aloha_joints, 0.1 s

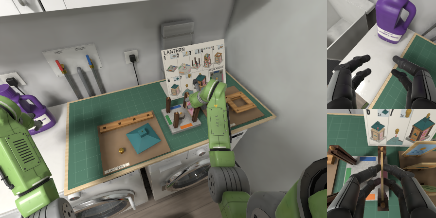R joints 10 -9 65 60 160 98 -142, 642 -258 115, 57 6 -82, 20 -98 6, 0, tips 18 -5 146, 18 8 146, -18 7 146, -18 -7 146. L joints 25 -17 82 63 130 116 -113, 531 458 200, 41 40 -82, 70 -71 0, 50, tips 18 33 146, 18 -33 146, -18 -33 147, -18 33 146. Torso joints 733. Base. Camera 111 -13 709, 65 -11 -75, -17 -98 0
[0.433, -0.302, 1.425, 1.104, 2.277, 2.018, -1.965, 0.39, 0.018, 0.033, 0.146, 0.018, -0.033, 0.146, -0.018, -0.033, 0.147, -0.018, 0.033, 0.146, 0.182, -0.163, 1.135, 1.052, 2.787, 1.715, -2.470, 0.00, 0.018, -0.005, 0.146, 0.018, 0.008, 0.146, -0.018, 0.007, 0.146, -0.018, -0.007, 0.146, 0.733, 0.000, 0.000, 0.000]

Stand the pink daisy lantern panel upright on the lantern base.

[0.433, -0.302, 1.425, 1.105, 2.277, 2.018, -1.965, 0.39, 0.019, 0.032, 0.146, 0.018, -0.033, 0.146, -0.018, -0.033, 0.147, -0.018, 0.033, 0.146, 0.183, -0.163, 1.137, 1.052, 2.786, 1.719, -2.472, 0.00, 0.018, -0.006, 0.146, 0.018, 0.009, 0.146, -0.018, 0.008, 0.146, -0.018, -0.008, 0.146, 0.733, 0.000, 0.000, 0.000]
